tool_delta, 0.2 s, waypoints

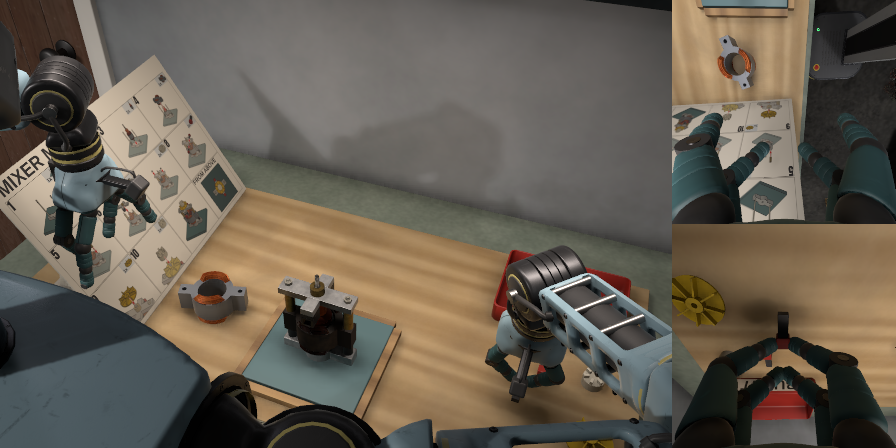R 242 708 556, 11 96 26, -92 0 39, 8, tips 18 -13 130, 19 11 130, -19 4 131, -19 -6 130. L -313 568 653, 1 100 -1, -39 0 -92, 112, tips 19 64 132, 19 -71 129, -19 -24 131, -19 24 131. Base. Camera 780, -1 64 77, 100 1 0

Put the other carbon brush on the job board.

R519473533501499500492t500518492i500471483m500472481r500527482 L500500500t500500500i500500500m500500501r500500500 B500499500
